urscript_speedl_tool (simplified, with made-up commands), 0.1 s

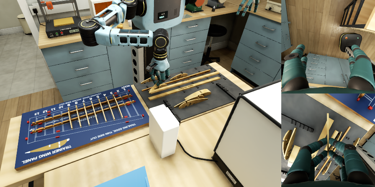R 75 534 701, 1 100 0, -76 0 65, 0, tips 19 -7 131, 19 7 131, -19 7 130, -19 -7 130. L 669 372 1198, 0 100 0, -83 0 -55, 112, tips 19 66 131, 19 -66 131, -19 -66 131, -19 66 131. Base. Camera 1482, -2 66 75, 100 3 0

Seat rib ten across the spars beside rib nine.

right: speedl(in_tool([0.194, 0.135, 0.001, 0.02, -0.03, -0.59]), a=5)
right: rq_move(255)
right: set_thumb([0.000, 0.000, 0.000])
right: set_index([0.000, 0.000, 0.000])
right: set_middle([0.000, 0.000, 0.000])
right: set_ring([0.000, 0.000, 0.000])
left: speedl(in_tool([0.000, 0.004, -0.001, 0.00, 0.00, 0.00]), a=5)
left: rq_move(0)
left: set_thumb([0.000, 0.000, 0.000])
left: set_index([0.000, 0.000, 0.000])
left: set_middle([0.000, 0.000, 0.000])
left: set_ring([0.000, 0.000, 0.000])
set_base([0.000, 0.000, 0.00])
